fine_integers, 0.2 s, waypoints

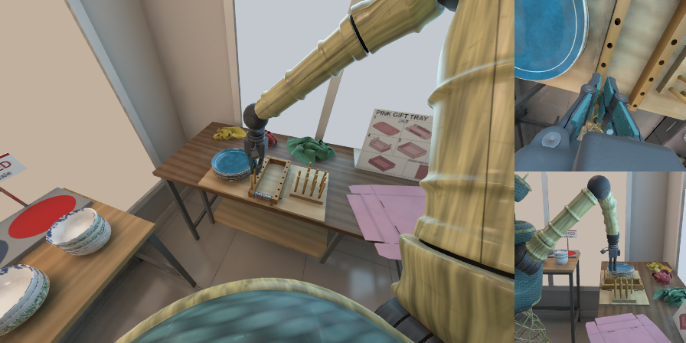R 665 -115 123, 0 0 -100, -52 -86 0, 9. Base. Head -11 43. Camera 131 -16 610, 72 -14 -68, -19 -98 0
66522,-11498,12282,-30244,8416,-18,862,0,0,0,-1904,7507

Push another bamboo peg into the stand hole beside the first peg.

66545,-11528,13455,-30253,8412,-135,2107,10,1,0,-1902,7507
